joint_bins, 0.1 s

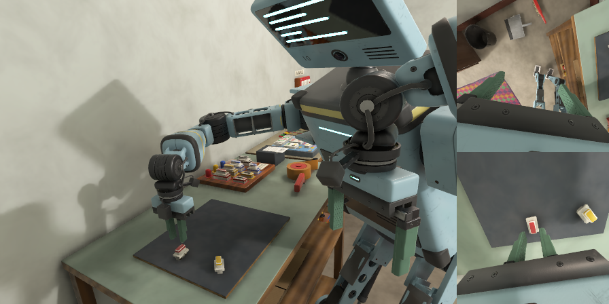R joints 109 33 -91 85 -95 85 12, 563 -186 81, -1 0 -100, -64 77 0, 27. L joints 8 133 32 133 126 -69 55, 346 260 267, 0 0 -100, 0 -100 0, 110. Torso joints 418. Base. Camera 645 541 539, -32 -90 -30, -93 36 -9

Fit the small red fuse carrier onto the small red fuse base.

127 128 128 127 127 127 128 62 128 128 128 128 128 128 128 255 128 128 128 128
